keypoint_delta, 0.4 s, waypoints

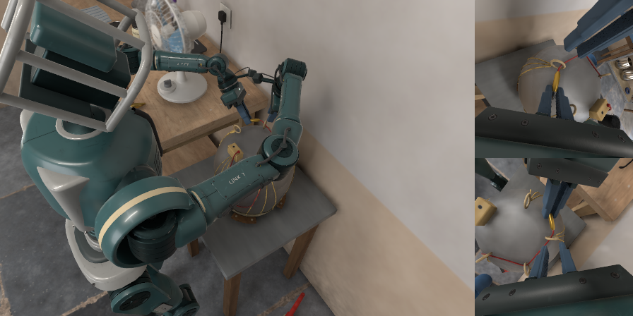R 143 766 815, -16 97 18, 9 -17 98, 22. L 71 811 836, 50 76 -41, -22 -35 -91, 10. Base. Camera 1118, 3 77 63, 100 -4 0

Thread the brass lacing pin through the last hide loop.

R478495502504501502487497501 L471487471531505551517496536 B500500500
